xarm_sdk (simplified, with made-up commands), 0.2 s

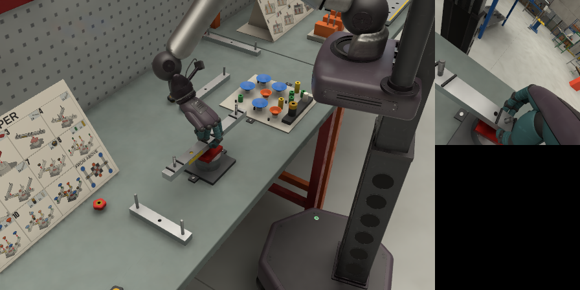R 398 259 101, 0 -1 -100, -97 26 0, 25, tips 16 26 124, 23 66 125, 6 66 125, -10 43 56, -22 42 51. Base. Camera 35 1149 909, 27 -71 -65, -94 -35 0
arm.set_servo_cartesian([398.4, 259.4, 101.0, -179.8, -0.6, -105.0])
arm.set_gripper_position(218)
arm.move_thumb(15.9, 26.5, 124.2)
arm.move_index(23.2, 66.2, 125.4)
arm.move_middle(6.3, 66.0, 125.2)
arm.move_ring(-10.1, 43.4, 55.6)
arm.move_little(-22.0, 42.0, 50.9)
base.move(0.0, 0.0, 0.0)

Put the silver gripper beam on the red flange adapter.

arm.set_servo_cartesian([397.5, 259.6, 82.7, -179.7, -0.6, -104.9])
arm.set_gripper_position(89)
arm.move_thumb(17.7, 47.4, 117.4)
arm.move_index(22.0, 55.4, 122.3)
arm.move_middle(5.4, 55.6, 121.1)
arm.move_ring(-10.3, 43.7, 55.4)
arm.move_little(-21.6, 42.0, 50.9)
base.move(0.1, 0.1, 0.0)
